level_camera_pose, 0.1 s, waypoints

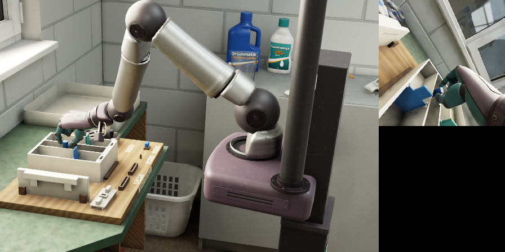R -353 714 1532, -35 86 37, -93 -37 -1, 7, tips 15 30 124, 15 61 126, 7 44 68, -10 41 60, -22 40 55. Base. Camera 819, 2 39 92, 100 -4 0
R412678633465586537407463499007t500500500i500500500m500500500r500500500l500500500 B500500500

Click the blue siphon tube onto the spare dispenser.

R412681633465586537407463499000t501505499i501495498l501499500 B499500500
